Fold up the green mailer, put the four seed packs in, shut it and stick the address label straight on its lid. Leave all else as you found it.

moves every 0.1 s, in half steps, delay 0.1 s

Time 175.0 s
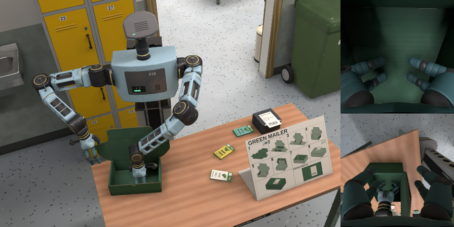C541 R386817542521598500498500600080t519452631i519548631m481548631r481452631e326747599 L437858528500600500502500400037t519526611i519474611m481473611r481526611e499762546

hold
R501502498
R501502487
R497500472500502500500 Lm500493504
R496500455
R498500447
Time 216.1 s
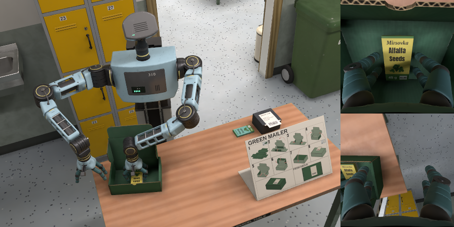C541 R382823514500600500400500496112t519434631i519565631m481566631r481434631e337741570 L432850531500600500400500497070t518543631i519457631m481457631r481543631e502768547

hold
L501462502
L504426499
L514398492
L530396482500498500500
L558416460500492500500
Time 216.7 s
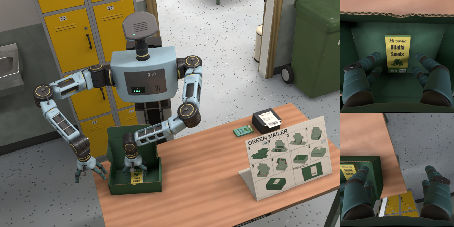C541 R382824513500600500400500496112t519434631i519565631m481566631r481434631e337741570 L432841530499600500400499497070t518543631i519457631m481457631r481543631e505764546

L583440438502484499500
L603464421502482499500
L612478416502480499500
L614484414500482500500
L614486414500482500500
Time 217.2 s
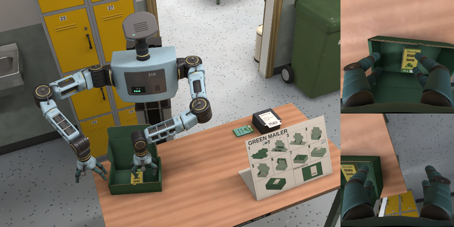C541 R382823513500600500400500496112t519434631i519565631m481566631r481434631e337741570 L448828518499600500401499488070t518543631i519457631m481457631r481543631e519757544

L614486414499482498500
L614486416499482498500t500501500m500499500
L614486416499482498500
L614488416498482501500
L614488416498480501500
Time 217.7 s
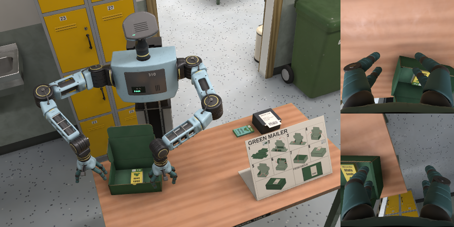C541 R382823514500600500400500496112t519434631i519565631m481566631r481434631e337741570 L470826500499600501403500476071t518544631i519457631m481456631r481543631e530755546

L615488420498480501500i500499500r500501500
L619488443499476498500
L622490478499472498500m500499500
L617492529499466498500i500499500
L608496571498462499500t500501500i500499500r500501500
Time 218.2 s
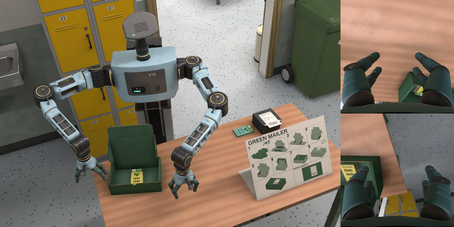C541 R382824513500600500400500496112t519434631i519565631m481566631r481434631e337741570 L494824485499600501408499461072t518544631i519456631m481456631r481544631e537754548

L597498600500460500500
L590500613500460500500i500499500m500499500
L587502617502460499500r500501500
L583504618502460499500t500501500i500499500
L582506619502462499500e581486602
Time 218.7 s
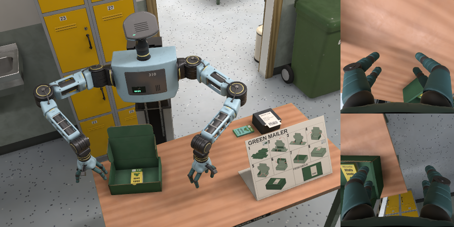C541 R382823514500600500400500496112t519434631i519565631m481566631r481434631e337741570 L515823503500600499422499437073t518545631i519455631m481455631r481545631e561752563

L580508621502462501500i500499500m500499500r500501500
L578510622502462501500
L577512624502462501500i500499500r500501500
L575514625502462499500
L574512623502462499500
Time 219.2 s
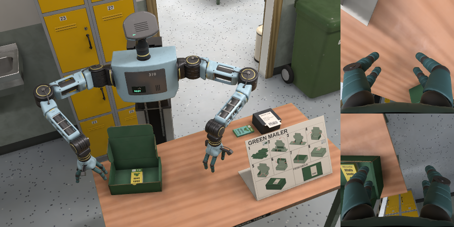C541 R382823514500600500400500496112t519434631i519565631m481566631r481434631e337741570 L531825526499600499442498419075t518546631i519455631m481455631r481545631e576749586

L576514622502462499500
L576514622502462499500t500501500i500499500m500499500r500501500
L578514622502462499500
L578514620502462499500e487480638
L580514620502462499500t500501500i500499500m500499500r500501500
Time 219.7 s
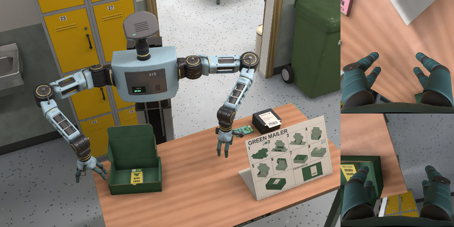C541 R382823514500600500400500496112t519434631i519565631m481566631r481434631e337741570 L547828551500600498466498406076t518546631i519454631m481454631r481546631e581745615

L577514618502462499500m500499500
L579514618502462499500
L580512620502462499500t500501500i500499500m500499500r500501500
L582510619502462499500e441466603
L582508619502462499500i500499500m500499500r500501500e437472591
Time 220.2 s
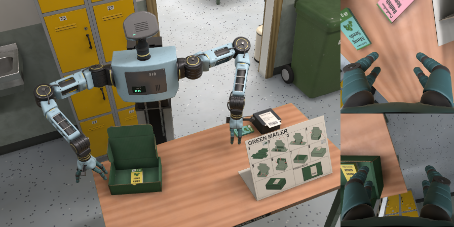C541 R382823514500600500400500497112t519434631i519565631m481566631r481434631e337741570 L564831575500600499492499400077t518547631i519453631m481453631r481547631e573739642

L580504620502462499500e435476582
L580504620502462499500e443464559
L579502618500462500500e455444535
L576500612500464500500e470432510
L557498580499474498500e483444498
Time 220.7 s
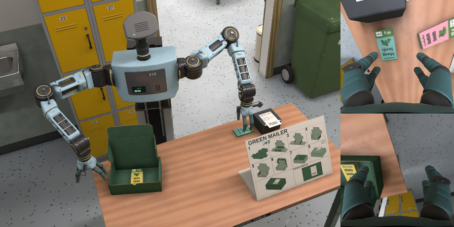C541 R382823514500600500400500497112t519434631i519565631m481566631r481434631e337741570 L581832599499600499519499402078t518547631i519453631m481453631r481547631e561732658

L531498546
hold
hold
hold
hold
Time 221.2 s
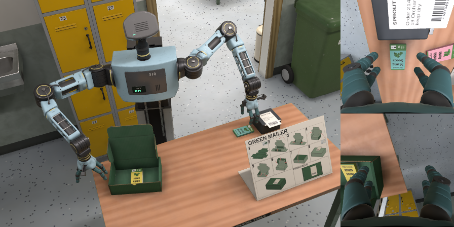C541 R382823514500600500400500496112t519434631i519565631m481566631r481434631e337741570 L588832609500600499530499405079t518547631i519453631m481453631r481547631e559725658

hold
hold
L498500501
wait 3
L485524498t500499500i500501500r500499500e520492474
L473548493t500495500i500507500m500506500r500494500e535498460
L461570488t500497500i500503500m500503500r500497500e545512453
L461576488t500496500i500506500m500505500r500495500e543530460
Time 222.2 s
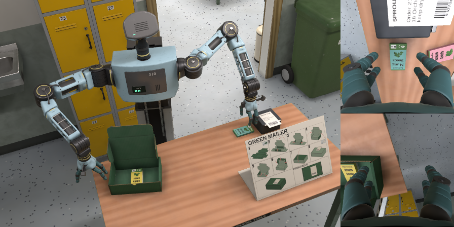C541 R382823514500600500400500496112t519434631i519565631m481566631r481434631e337741570 L586835608500600499530499405076t518546631i519454631m481453631r481546631e561724655

L468576490t500501500i500499500m500500499r500501500e541540460
L478572494500500500500t500501500m500499500r500501500e536542465
L489558497t500501500
L494540500m500499500
L499522502
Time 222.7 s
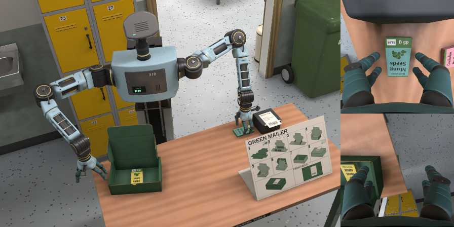C541 R382823514500600500400500496112t519434631i519565631m481566631r481434631e337741570 L580850606500600499530499405072t518545631i519456631m481456631r481544631e569731647

hold
hold
Lt500495500i500505500m500505500r500495500
hold
Lt500495500m500505500
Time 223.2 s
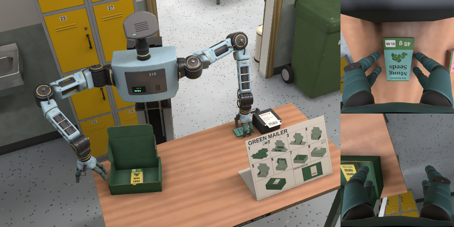C541 R382823514500600500400500496112t519434631i519565631m481566631r481434631e337741570 L580853606500600500530499405071t518544631i519456631m481456631r481544631e571733645

Lt500495500i500505500m500505500r500495500
Lt500495500i500505500m500505500r500495500
Lt500495500i500505500m500505500r500495500
Lt500495500i500505500m500505500r500495500
Lt500495500i500505500m500505500r500495500
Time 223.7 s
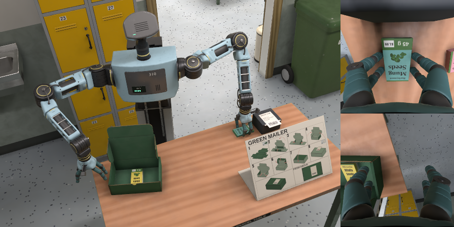C541 R382823514500600500400500496112t519434631i519565631m481566631r481434631e337741569 L580853606500600500530500405056t518536631i519463631m481463631r481537631e571733645

Lt500499500i500502500m500502500r500499500
Lt500496499i500507499m500507499r500494499
Lt500493499i500512498m500511498r500489498
hold
Li500511499m500510499
Li500510499
hold
Lr500491499
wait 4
L498462499
L493426489500502500500
L478404463500512500500
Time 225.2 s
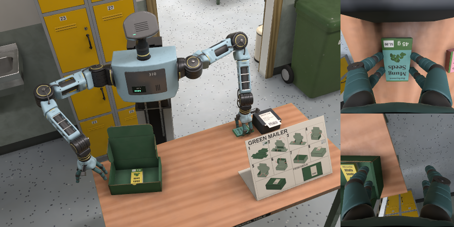C541 R382823514500600500400500496112t519434631i519565631m481566631r481434631e337741570 L580852606500600500530500405053t518534631i519465631m481465631r481534631e570733646

L459408432500522500500e483472513
L443422403500532500500e504494491
L437432388500534500500e519510476
L434438383500536500500e531520461
L433440381498536501500e537528451
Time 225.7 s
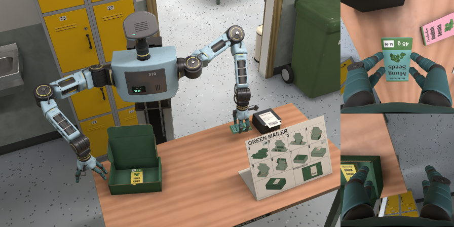C541 R382823514500600500400500496112t519434631i519565631m481566631r481434631e337741570 L573835592501600500516500401053t518534631i519465631m481466631r481534631e568727647

L430440384499538502500e540536440
L426444385499538502500
L419450389498540501500
L412456389498540501500
L407458392498542501500
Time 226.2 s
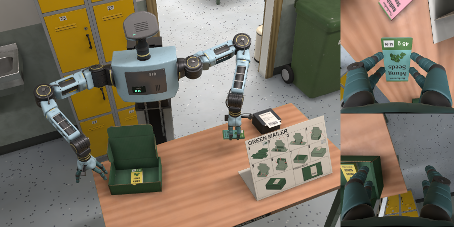C541 R382823514500600500400500496112t519434631i519565631m481566631r481434631e337741570 L558823568500600500490500401053t518534631i519465631m481466631r481534631e576734635

L405460393500542500500
L406462395500542500500
L404464395498542501500
L402470396498544501500
L398474397498544501500
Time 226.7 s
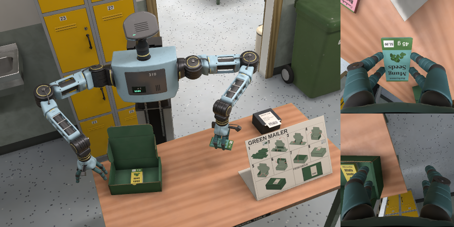C541 R382823513500600500400500496112t519434631i519565631m481566631r481434631e337741570 L539816546500600500461500408053t518534631i519465631m481466631r481534631e581745608

L394480398498544501500e456542352
L393484400498544501500e443532358
L393486400498544501500e433526367
L393490400498546501500e420520372
L391496403499546502500e410518381
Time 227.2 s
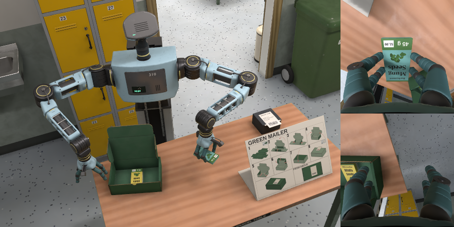C541 R382823513500600500400500496112t519434631i519565631m481566631r481434631e337741570 L518812525500600500435500424053t518534631i519465631m481466631r481534631e572754579

L390504405498546501500e403514391
L388512408498546501500
L388516408496546501500
L386518415496546501500
L386522429496544501500
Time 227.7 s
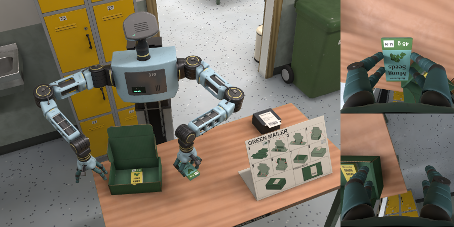C541 R382823513500600500400500496112t519434631i519565631m481566631r481434631e337741570 L495812505500600501414501450053t518534631i519465631m481466631r481534631e552757556

L383524473496538501500
L381528521496530501500
L384530560498524501500
L387530582498522501500
L387528588499520502500
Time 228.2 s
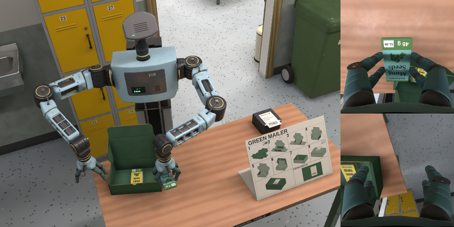C541 R382824513500600500400500496112t519434631i519565631m481566631r481434631e337741570 L471818500500600500404500473053t518534631i519465631m481466631r481534631e532759547

L387528590499520502500
L387528590501520502500
L387530590500520500500
L390532592500520500500
L395538586501520502500
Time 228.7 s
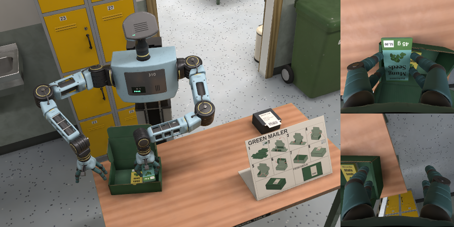C541 R382823513500600500400500496112t519434631i519565631m481566631r481434631e337741570 L447824518500600500401500488053t518534631i519465631m481466631r481534631e519764545

L419558567501514502500
L448578545501508502500
L477590523
L494588510
L501572504
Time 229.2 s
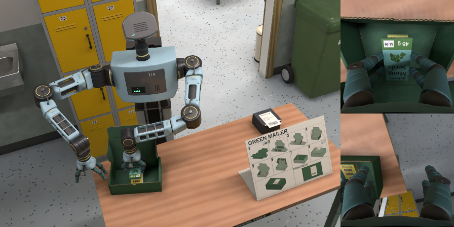C541 R382823514500600500400500496112t519434631i519565631m481566631r481434631e337741570 L431836531500600500400500497053t518534631i519465631m481466631r481534631e505770548

L502550501t500496499i500508499m500507499r500493499
L502528501t500499500i500503500m500503500r500498500
Lt500501500i500499500m500499500r500501500
Lt500503500i500497500m500497500r500503500
Lt500505500i500495500m500495500r500505500
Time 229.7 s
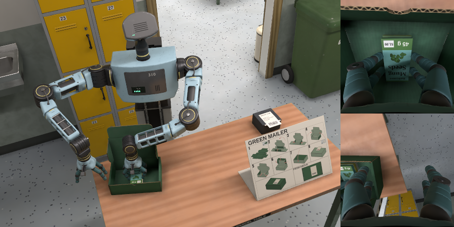C541 R382823514500600500400500496112t519434631i519565631m481566631r481434631e337741570 L431846531500600500400500497054t518535631i519464631m481465631r481535631e504774550

Lt500510500i500491500m500491500r500509500
Lt500507500i500494500m500493500r500507500
Lr500504500
hold
hold
